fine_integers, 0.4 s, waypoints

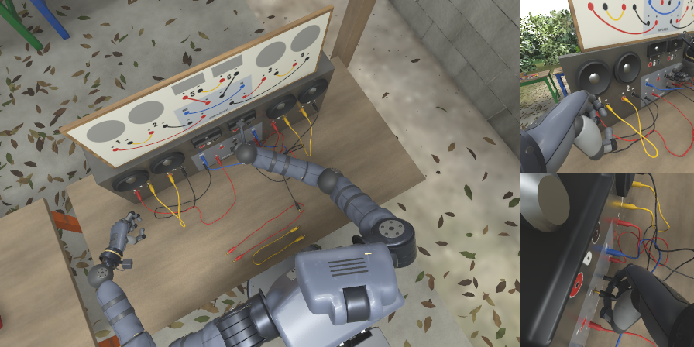R 639 -14 131, 49 47 -73, 0 -84 -54, 0, tips 16 36 106, 19 56 108, 6 45 63, -10 43 56, -22 41 51. L 506 418 205, 15 -57 -81, -93 19 -31, 12, tips 17 -28 106, 17 -66 108, 7 -44 74, -10 -40 66, -21 -39 60. Base. Camera 171 118 1355, 25 -13 -96, -47 -88 0
63897,-1381,13078,-24962,1935,-6555,0,1631,3612,10566,1872,5599,10778,640,4527,6284,-1031,4305,5603,-2201,4137,5071,50635,41801,20515,16559,-22398,8454,1166,1701,-2816,10626,1730,-6576,10821,663,-4389,7406,-996,-4026,6592,-2147,-3917,5973,0,0,0

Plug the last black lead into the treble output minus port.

64839,-1586,13648,-24887,2700,-7104,16,2331,6412,8466,2572,2999,8378,642,4496,6276,-1066,4251,5582,-2159,4138,5061,50664,41790,20497,16561,-22399,8449,1148,1736,-2789,10675,1708,-6556,10819,662,-4396,7423,-1001,-4026,6557,-2085,-3901,5934,22,0,1
